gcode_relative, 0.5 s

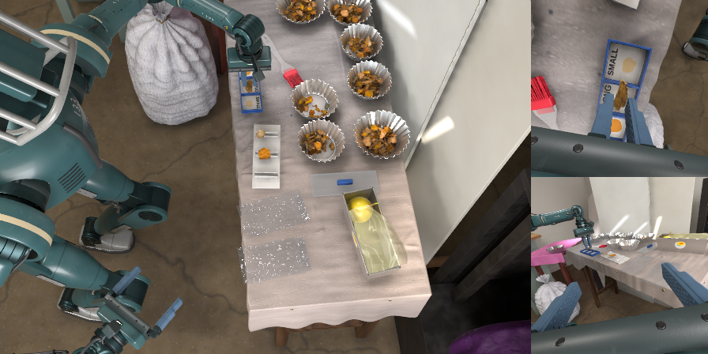R 340 -237 150, 46 89 -7, 89 -46 7, 110. L 429 396 48, 0 -2 -100, -97 -24 0, 17. Base. Camera 620 -572 1471, -6 43 -90, 99 17 1

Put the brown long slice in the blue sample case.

T2 G91 G1 X-3.7 Y12.9 Z-9.7 A0.4 B0.0 C0.7 S15.3
